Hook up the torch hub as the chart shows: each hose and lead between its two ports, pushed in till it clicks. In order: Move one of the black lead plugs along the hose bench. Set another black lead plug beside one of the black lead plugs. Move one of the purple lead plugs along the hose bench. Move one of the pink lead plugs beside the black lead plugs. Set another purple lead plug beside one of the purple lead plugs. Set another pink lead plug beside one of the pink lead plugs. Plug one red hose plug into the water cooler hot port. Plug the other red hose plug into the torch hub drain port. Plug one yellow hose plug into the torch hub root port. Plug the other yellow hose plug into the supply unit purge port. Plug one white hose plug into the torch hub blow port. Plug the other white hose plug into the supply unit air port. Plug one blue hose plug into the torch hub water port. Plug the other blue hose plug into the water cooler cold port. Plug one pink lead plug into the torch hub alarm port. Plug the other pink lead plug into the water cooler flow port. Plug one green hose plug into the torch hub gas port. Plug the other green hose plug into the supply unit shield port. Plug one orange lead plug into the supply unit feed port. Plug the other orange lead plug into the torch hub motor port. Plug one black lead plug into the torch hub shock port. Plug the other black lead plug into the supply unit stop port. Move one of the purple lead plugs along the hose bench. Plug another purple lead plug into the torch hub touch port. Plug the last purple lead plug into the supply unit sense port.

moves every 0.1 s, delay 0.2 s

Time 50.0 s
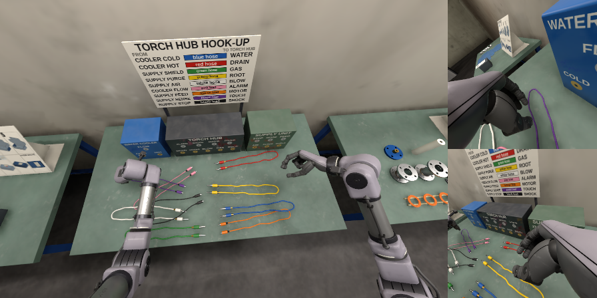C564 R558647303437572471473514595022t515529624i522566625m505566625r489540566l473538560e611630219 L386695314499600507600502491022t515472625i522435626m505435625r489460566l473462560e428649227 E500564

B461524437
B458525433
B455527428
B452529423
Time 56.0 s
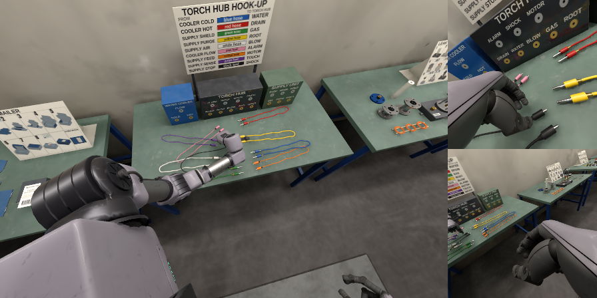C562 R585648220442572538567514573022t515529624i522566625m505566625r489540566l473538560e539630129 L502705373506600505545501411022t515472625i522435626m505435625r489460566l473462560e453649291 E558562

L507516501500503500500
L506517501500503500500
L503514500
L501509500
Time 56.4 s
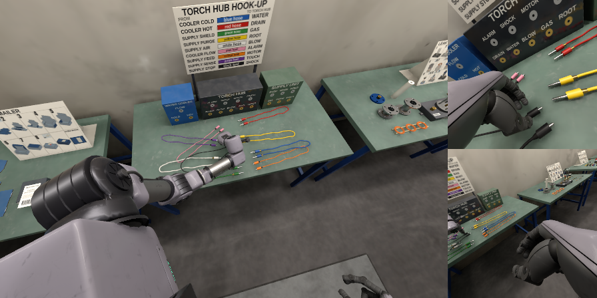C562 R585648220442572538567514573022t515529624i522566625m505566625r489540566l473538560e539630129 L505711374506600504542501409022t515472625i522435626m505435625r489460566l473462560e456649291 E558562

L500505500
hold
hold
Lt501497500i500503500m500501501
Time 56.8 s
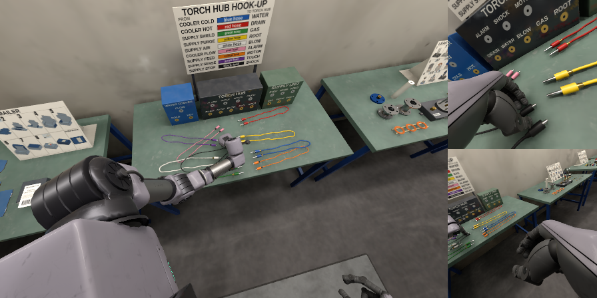C562 R585648220442572538567514573022t515529624i522566625m505566625r489540566l473538560e539630129 L505714374506600504541501409022t514472624i522435626m505435625r489460566l473462560e456649291 E558562

Lt501494500i499507499m500504500
L499502500m500505500
Lt500495500i499506500m500505500
L499502499t500494500i500504500m500505500
Lm500505500
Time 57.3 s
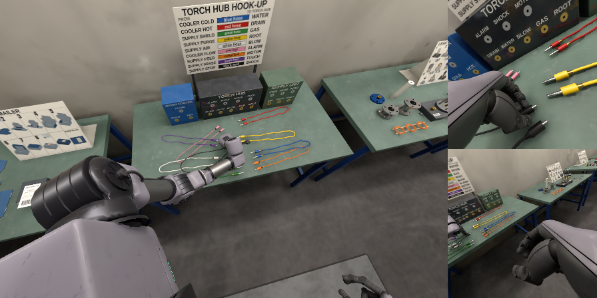C562 R585648220442572538567514573022t515529624i522566625m505566625r489540566l473538560e539630129 L505714374506600504541501409012t515468625i521442626m505440625r489460566l473462560e456649292 E558562

L499502499t501499499i500499499m500505500
Lt501489496i500505498m500503498
Lt503475491i499512496m500509495r500500498l500500498
Lt504464483i498519493m500514492r500500497
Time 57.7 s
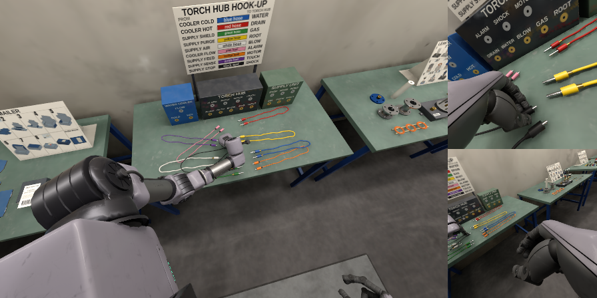C562 R585648221442572538567514573022t515529624i522566625m505566625r489540566l473538560e539630129 L505713374506600504541501409010t515468625i521442625m505443626r489460566l473462560e456649291 E558562

Lt505463482i498521491m500517491r500500497l500500497
Lr500500497
Lr500500497l500500498
Ll500500498
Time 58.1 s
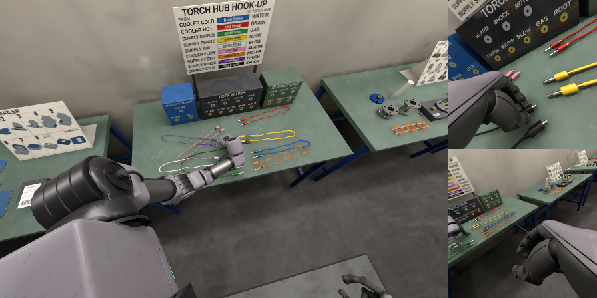C562 R585648220442572538567514573022t515529624i522566625m505566625r489540566l473538560e539630129 L505714374506600504541501409007t515465624i521442626m505443625r489460562l473462557e456649291 E558562

Lr500500497l500500498
hold
Lr500499497l500499498
L498500499t504468485i498519492m500515492l500499498
L496492499t503473488i499516493m500513493l500499498
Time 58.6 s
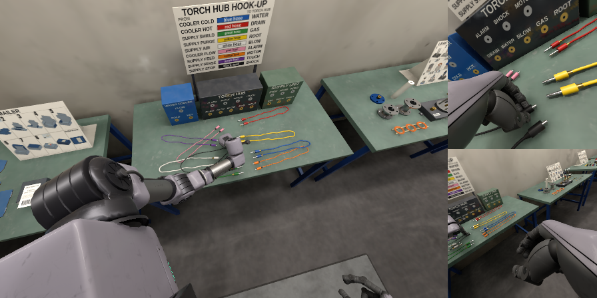C562 R585648220442572538567514573022t515529624i522566625m505566625r489540566l473538560e539630129 L505714374506600504541501409007t515464624i521442626m505443625r488460558l473462554e456649291 E558562

L491482501500499501500t503477491i499514495m500511495r500499499l500499498
L480473504500494500500t503479492i499512495m500510495
L468469505500489500500t503481493m500509495r500499499l500499499
L459473505500485500500t503483494r500499499l500499499
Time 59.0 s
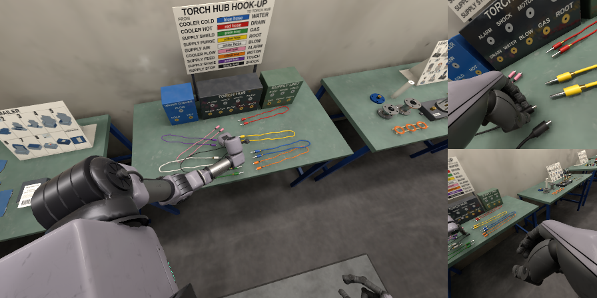C562 R585648220442572538567514573022t515529624i522566625m505566625r489540566l473538560e539630129 L503708374506600504543502409007t514465624i521442626m505442625r488458557l473461552e451649292 E558562

L456478505500483500500i499511496m500508496
L456482505500481501500t502484495
L456484505499480501500i499510497m500507497
L455487506499480500500t502484495
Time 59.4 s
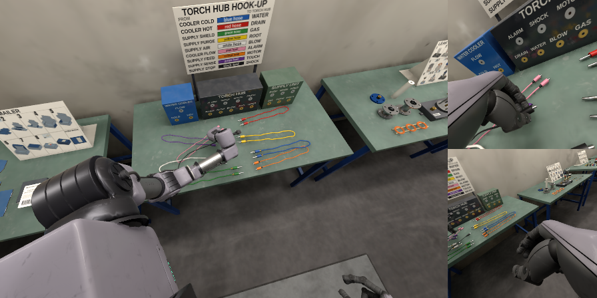C562 R585648220442572538567514573022t515529624i522566625m505566625r489540566l473538560e539630129 L483697376505600506564502423008t514466624i521443625m505442625r488457556l472460551e439648296 E558562

L455489506500480500500i499509497
L456492505500480501500
L457494504499479501500t503485495
L456496504499479501500
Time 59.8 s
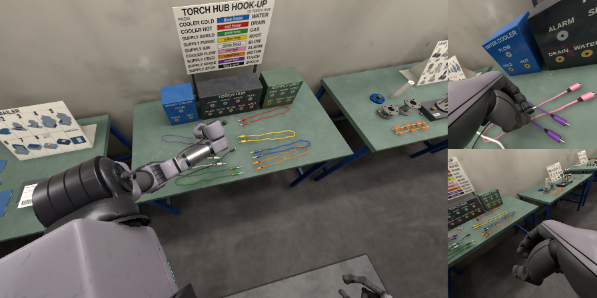C562 R585648220442572538567514573022t515529624i522566625m505566625r489540566l473538560e539630129 L467692378503600508581502442008t514466625i521443626m505442625r488457555l472460551e426644303 E558562

L456498504500480501500
L455500503500480500500t502485495m500506497
L456501503499480500500
L454502503499480500500
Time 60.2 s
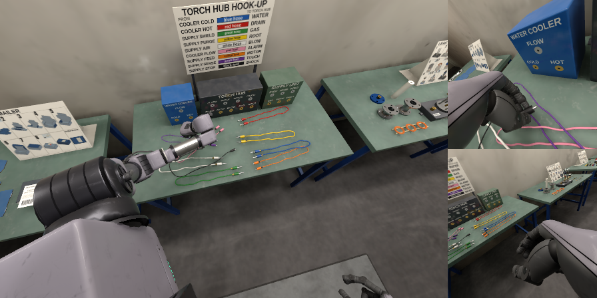C562 R585648220442572538567514573022t515529624i522566625m505566625r489540566l473538560e539630129 L446691380501600508596502472008t514466624i521443626m505442625r488457555l472460551e413636310 E558562

L455504503500481500500
L453506502500482500500
L452507502499482500500
L451508503499483500500
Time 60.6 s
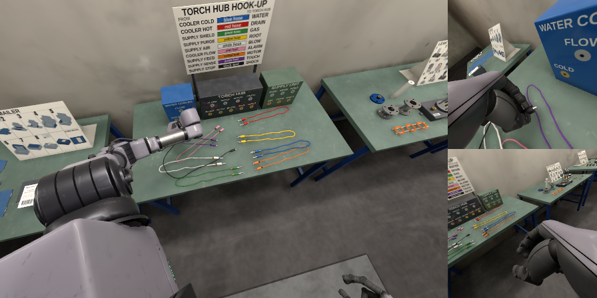C562 R585648220442572538567514573022t515529624i522566625m505566625r489540566l473538560e539630129 L426693381499600508600501500008t514466624i521443626m505442625r488457555l472460551e401624317 E558562

L450509503500483500500
L447511502500485500500
L446513502499487500500
L443516502499488500500
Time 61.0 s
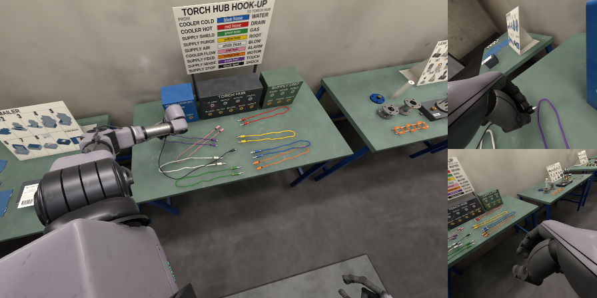C562 R585648220442572538567514573022t515529624i522566625m505566625r489540566l473538560e539630129 L405697382497600507597501524008t514466624i521443626m505442625r488457555l472460551e393613322 E558562

L445518503500490501500
L450522502500493501500
L459525501500496500500
L473524500
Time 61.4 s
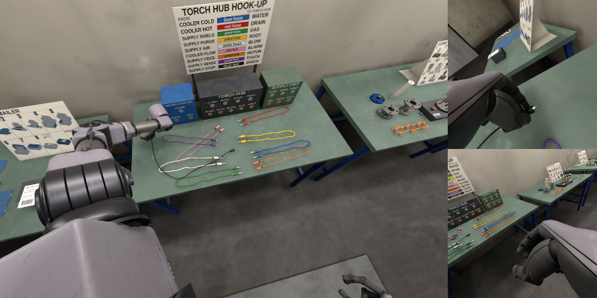C562 R585648220442572538567514573022t515529624i522566625m505566625r489540566l473538560e539630129 L384704383496600506593502538008t514466624i521443626m505442625r488457555l472460551e394614321 E558562

L488519500501500501500
L497512500
hold
hold
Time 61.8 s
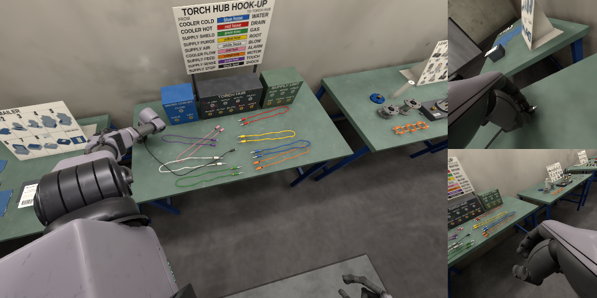C562 R585648220442572538567514573022t515529624i522566625m505566625r489540566l473538560e539630129 L374713383496600506591501541008t514466624i521443626m505442625r488457555l472460551e401622320 E558562

hold
hold
hold
Lt501493498i500505498m500503499
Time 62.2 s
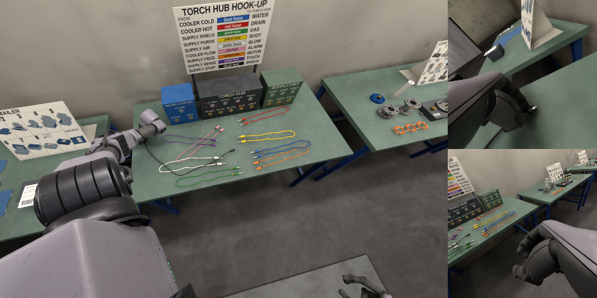C562 R585648220442572538567514573022t515529624i522566625m505566625r489540566l473538560e539630129 L374713383495600506592502540008t514466624i521443626m505442625r488457555l472460551e401622320 E558562

Lt499500500i500501500m500501500
Lt500501500i500499500m500499500
Li500499500
Lt500500499i500499500m500499500
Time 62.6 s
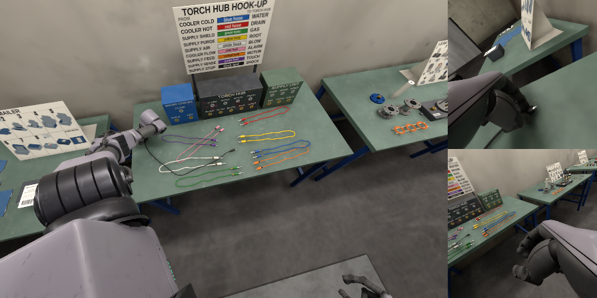C562 R585648220442572538567514573022t515529624i522566625m505566625r489540566l473538560e539630129 L374713383495600506592502540010t514468625i521442626m505442625r488457555l472460551e401622320 E558562

Lt500501500i500499500m500498500
Lt500505500i501495500m500494500r500500501
Lt501506500i501491499m500493500r500502505l500501504
Lt501504500i501493499m500496500r500503506l501503505
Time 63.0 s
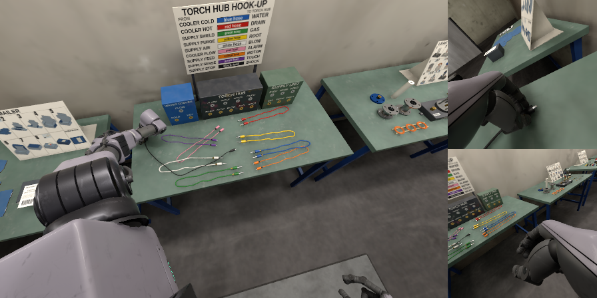C562 R585648220442572538567514573022t515529624i522566625m505566625r489540566l473538560e539630129 L374713383495600506592502540015t514469625i522440626m505439625r488457556l472460551e401622320 E558562

Lt501500500i500497500r500502507l501502506
Lt500499500r500501505l500501505
Lr500500504
Ll500500502
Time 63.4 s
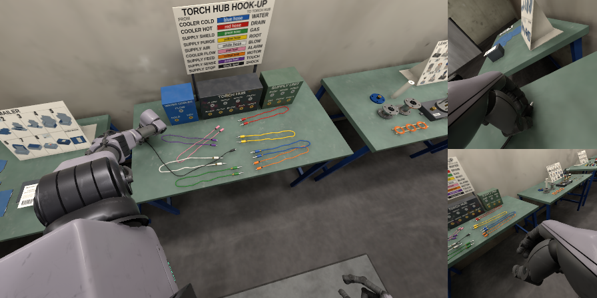C562 R585648220442572538567514573022t515529624i522566625m505566625r489540566l473538560e539630129 L374713383495600506592502540023t515472624i522434626m505435625r489460564l473462558e401622320 E558562

Ll500500501
Lr500500501
hold
L500495500
L500485500
L500478498
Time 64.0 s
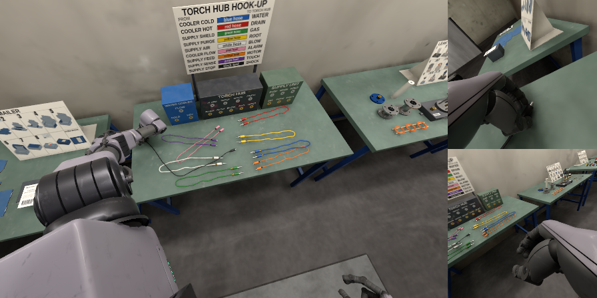C562 R585648220442572538567514573022t515529624i522566625m505566625r489540566l473538560e539630129 L374713383495600506592502540023t515472624i522434626m505435625r489460566l473462559e400622320 E558562

L502479494
L504485492
hold
hold
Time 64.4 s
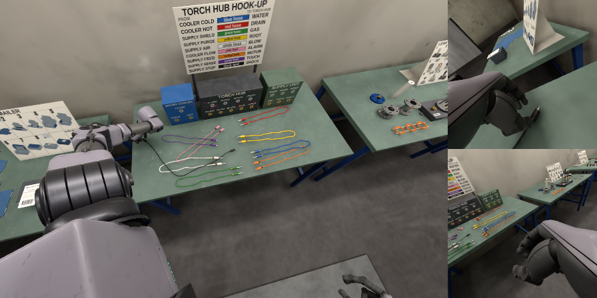C562 R585648220442572538567514573022t515529624i522566625m505566625r489540566l473538560e539630129 L375705381495600506592502540023t515472624i522434626m505435625r489460566l473462559e390610321 E558562

hold
L503491500
L508481499
L523476499500504500500
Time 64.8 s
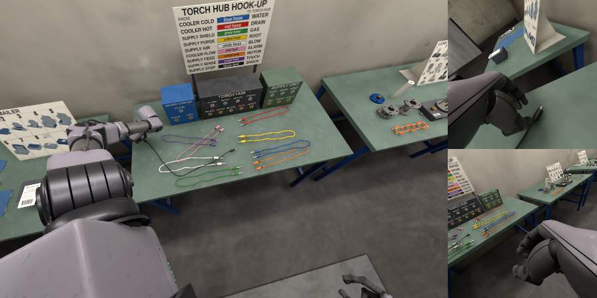C562 R585648220442572538567514573022t515529624i522566625m505566625r489540566l473538560e539630129 L376703381495600506592502540023t515472624i522434626m505435625r489460566l473462559e389608322 E558562

L539478496499508500500
L549484493499511500500
L551490492499512500500
L551495493499514499500
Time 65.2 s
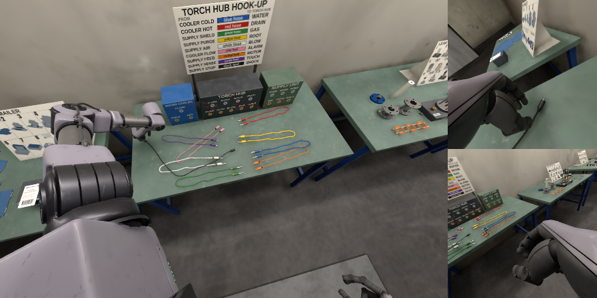C562 R585648220442572538567514573022t515529624i522566625m505566625r489540566l473538560e539630129 L392694379496600507596502528023t515472624i522434626m505435625r489460566l473462559e387594328 E558562

L551497494500515499500
L550498494500515500500
L550499494500516500500
L549500494500517500500
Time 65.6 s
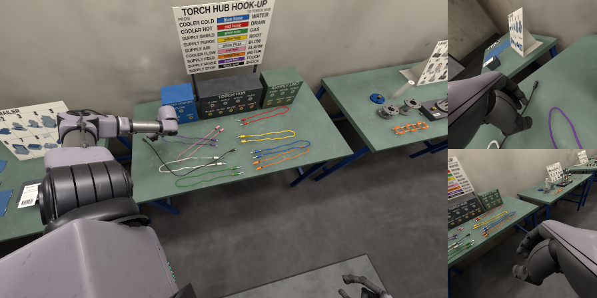C562 R585648220442572538567514573022t515529624i522566625m505566625r489540566l473538560e539630129 L414692376497600507600502507023t515472624i522434626m505435625r489460566l473462559e389606323 E558562

L548500494500517500500
L548500494500517500500
L548501494501518499500
L546501494501518500500
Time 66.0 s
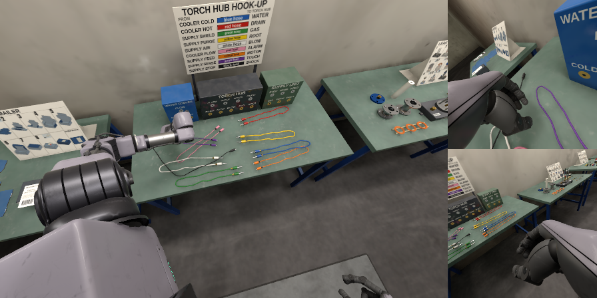C562 R585648220442572538567514573022t515529624i522566625m505566625r489540566l473538560e539630129 L431692374499600506599502486023t515472624i522434626m505435625r489460566l473462559e398626313 E558562

L545501494500517500500
L547501495500517500500
L546501495501517500500
L546501494501517500500
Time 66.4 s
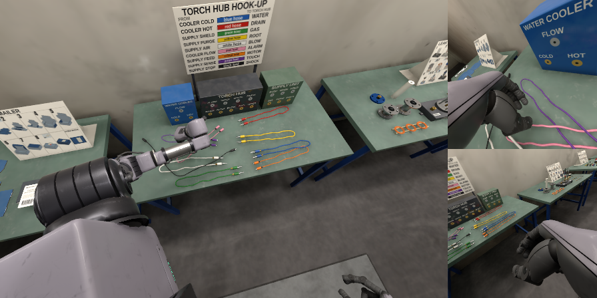C562 R585648220442572538567514573022t515529624i522566625m505566625r489540566l473538560e539630129 L451692372501600506592502461023t515472624i522434626m505435625r489460566l473462559e413640304 E558562

L547502494500517500500
L548502494500517499500
L547502494501516499500
L547502494501516500500
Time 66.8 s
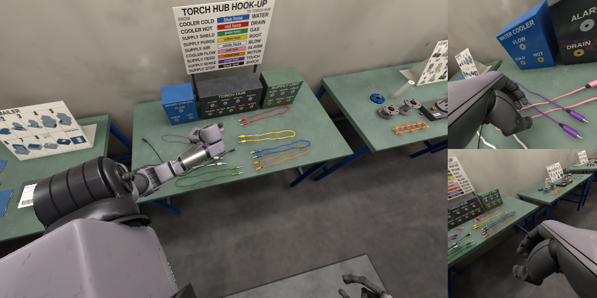C562 R585648220442572538567514573022t515529624i522566625m505566625r489540566l473538560e539630129 L471693370502600506579502439023t515472624i522434626m505435625r489460566l473462559e429648295 E558562

L549504494500515500500
L550507495500514499500
L550510494500514499500
L543516494500512499500
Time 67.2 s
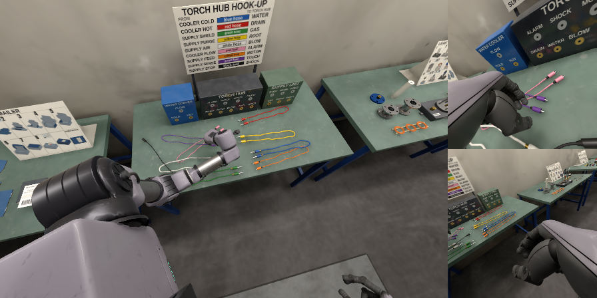C562 R585648220442572538567514573022t515529624i522566625m505566625r489540566l473538560e539630129 L492694367504600505564502423023t515472624i522434626m505435625r489460566l473462559e446650289 E558562

L535521496501509499500
L521521498501506500500
L509517499500504500500
L501510499
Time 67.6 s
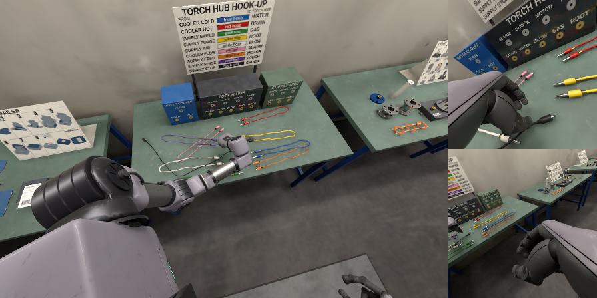C562 R585648220442572538567514573022t515529624i522566625m505566625r489540566l473538560e539630129 L507702365504600505552502415023t515472624i522434626m505435625r489460566l473462559e458650286 E558562

L500504500
hold
hold
L501506501500504499500
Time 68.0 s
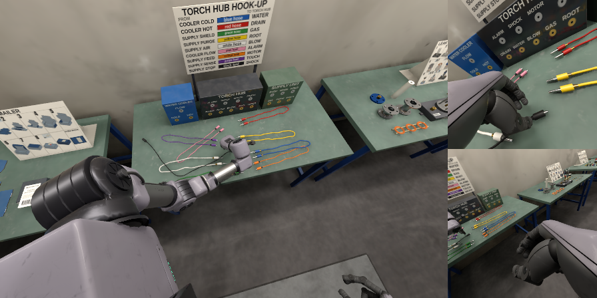C562 R585648220442572538567514573022t515529624i522566625m505566625r489540566l473538560e539630129 L508705365505600505551502414023t515472624i522434626m505435625r489460566l473462559e458650286 E558562

L504513501500509500500
L505517501500512500500
L506517501500512500500
L503515501500508499500
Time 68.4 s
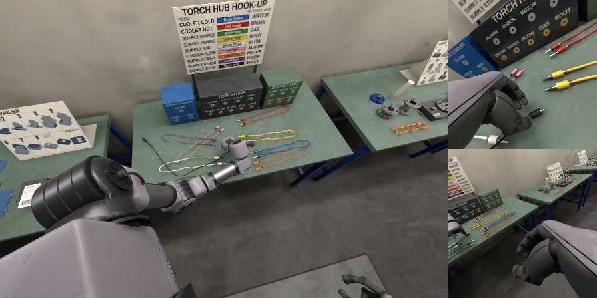C562 R585648220442572538567514573022t515529624i522566625m505566625r489540566l473538560e539630129 L509709366505600504541502409023t515472624i522434626m505435625r489460566l473462559e457650285 E558562

L501511500
L500506500
hold
Lm500499500
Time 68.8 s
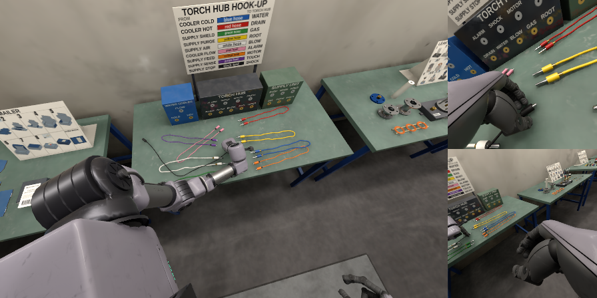C562 R585648220442572538567514573022t515529624i522566625m505566625r489540566l473538560e539630129 L510714366506600504535501406023t514472624i522434626m505435625r489460566l473462559e457650285 E558562

hold
Lt501498500i500503500m500501501
Lt501495500i499506500m500504501
Li499506500
L500501499t500495500i499506500m500505500
Lt500496500i499507500m500506500
Lt500495500i500503500m500506500
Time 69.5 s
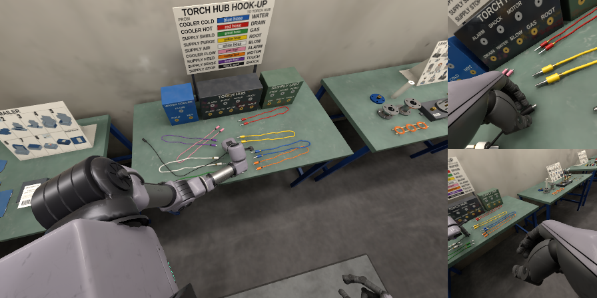C562 R585648221442572538567514573022t515529624i522566625m505566625r489540566l473538560e539630129 L510713366506600504535502406014t515468624i522440626m505438626r489460566l473462559e457650285 E558562

Lt500501500i500501499m500505500
Lt501491497i499507497m500503498
Lt503477491i499514495m500509495r500500497l500500498
Lt505464483i498520492m500514492
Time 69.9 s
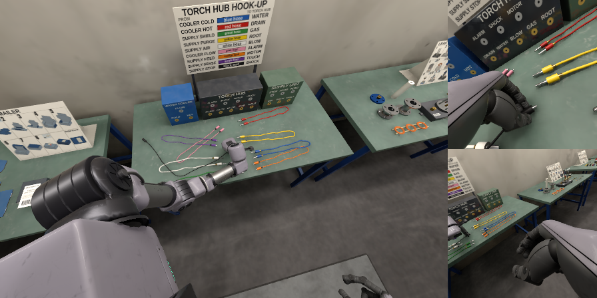C562 R585648221442572538567514573022t515529624i522566625m505566625r489540566l473538560e539630129 L510713366506600504535502406011t515468625i521442626m505443626r489460566l473462559e457650285 E558562

Lt505462481i498521491m500516491r500500497l500500497
Lr500500497
Lt505464482i498521490r500500497l500500498
Lr500500497l500500498
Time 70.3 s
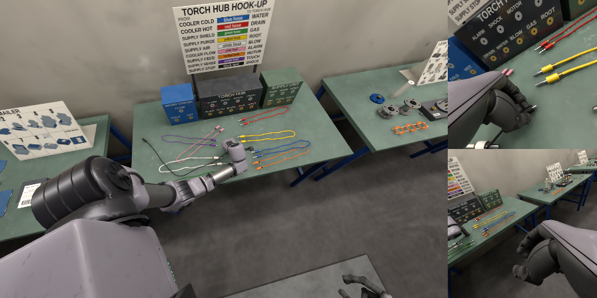C562 R585648220442572538567514573022t515529624i522566625m505566625r489540566l473538560e539630129 L510714366506600504535501406007t514465624i521443626m505443625r489460562l473462556e457650285 E558562

Lr500500497l500500498
hold
Lt506464482i498521491r500499497l500499498
L499500499t506467484i498519492m500515492l500499498
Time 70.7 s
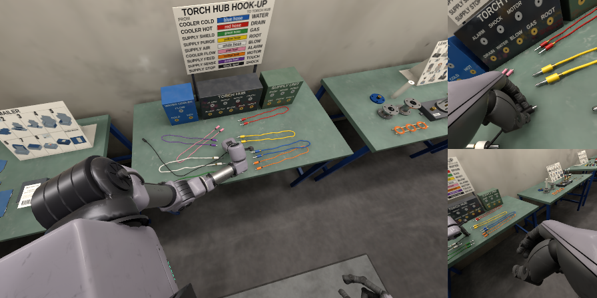C562 R585648220442572538567514573022t515529624i522566625m505566625r489540566l473538560e539630129 L510714366507600504535501406007t514465624i521443626m505443625r489460559l473462554e457650285 E558562

L497492500t505472488i499517494m500512494
L492481501t504476490i499515494m500510495r500499499l500499498
L481470506500498500500t504479492i499513495m500509496r500498499
L469464509500496501500t504480493i499512495m500508496l500499499
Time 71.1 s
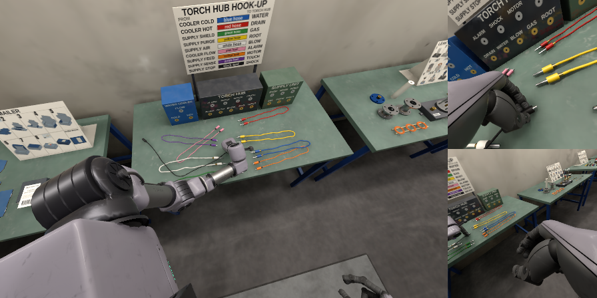C562 R585648220442572538567514573022t515529624i522566625m505566625r489540566l473538560e539630129 L509710366506600504535501406007t514465624i521444626m505443625r488459556l473461552e455650285 E558562

L459463511500493501500t504482493l500499500
L455467512500491500500t503483494i499511496m500507496
L454472512500489500500i499510496m500506497
L454475511500487501500t503484495
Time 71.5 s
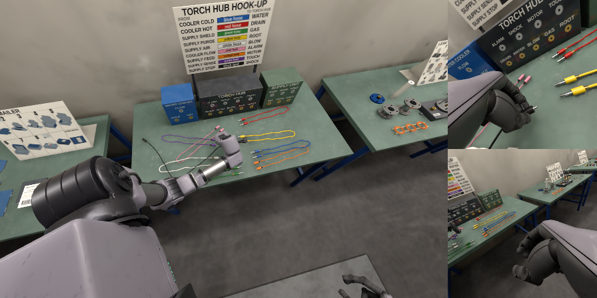C562 R585648220442572538567514573022t515529624i522566625m505566625r489540566l473538560e539630129 L493695370506600505543502410008t515466624i521444626m505443625r488457556l472460551e440650290 E558562

L454480511500485501500
L454485511499484500500
L453490510499484500500
L453493509500483501500t502484495i499509497m500505498
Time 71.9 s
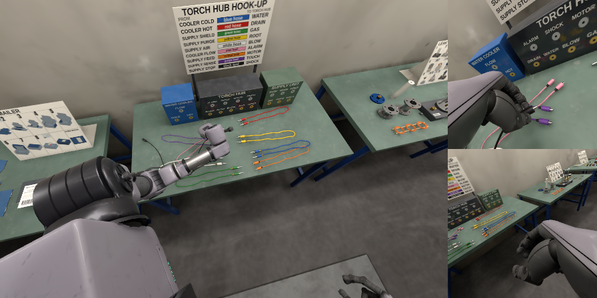C562 R585648220442572538567514573022t515529624i522566625m505566625r489540566l473538560e539630129 L476687374505600506559502419008t515466624i521444626m505443625r488457556l472460551e423645299 E558562

L455497508500482501500
L457500508500482500500
L457502508500482500500m500506497
L456504507499481501500
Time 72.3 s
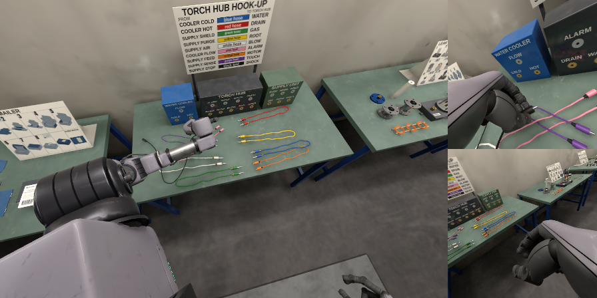C562 R585648220442572538567514573022t515529624i522566625m505566625r489540566l473538560e539630129 L456685378504600507577502436008t515466624i521443626m505442625r488457556l472460551e408635308 E558562

L458506506499481501500
L460507506500482500500
L459509506500481500500
L459510505499481500500
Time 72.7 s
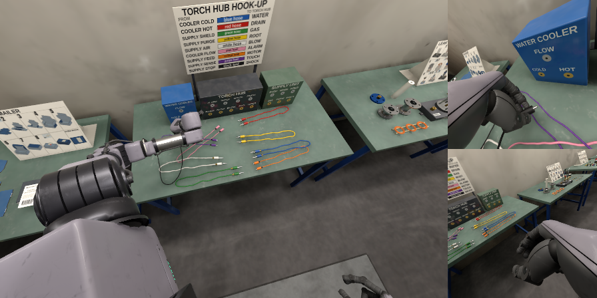C562 R585648220442572538567514573022t515529624i522566625m505566625r489540566l473538560e539630129 L436687381501600508593502462008t515466624i521443626m505443625r488457556l472460551e398624315 E558562

L460511505499481500500
L460511505500481501500
L459513505500481501500
L459514505500482500500
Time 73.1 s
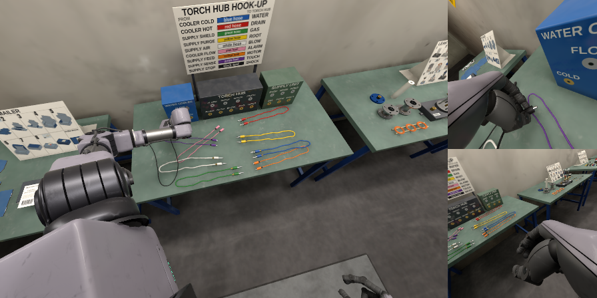C562 R585648220442572538567514573022t515529624i522566625m505566625r489540566l473538560e539630129 L421691383500600507599501486008t515466624i521443626m505443625r488457556l472460551e393615320 E558562

L459515505500482500500
L459516505500483500500
L459519505500484500500
L459521505500484500500
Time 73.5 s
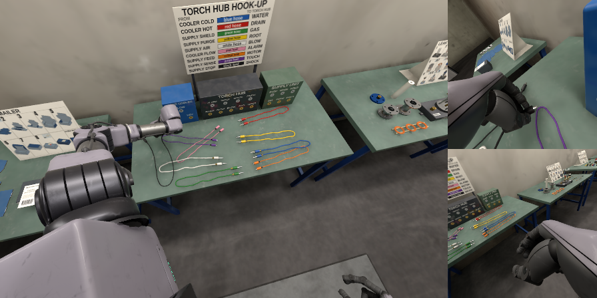C562 R585648220442572538567514573022t515529624i522566625m505566625r489540566l473538560e539630129 L403698385497600507599502514008t515466624i521443626m505443625r488457556l472460551e393613322 E558562

L463523505500487500500
L470525504500490501500
L481523502500493501500
L492518500
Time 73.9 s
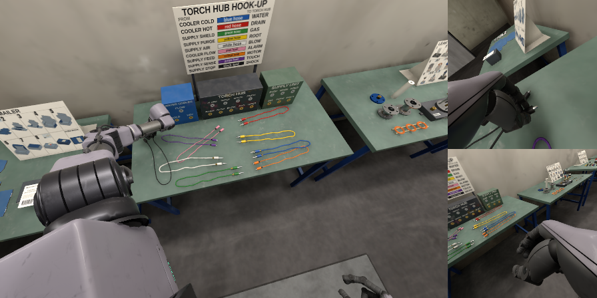C562 R585648220442572538567514573022t515529624i522566625m505566625r489540566l473538560e539630129 L385708388496600505593501536008t515466624i521443626m505443625r488457556l472460551e402621322 E558562

L497510500
hold
hold
hold
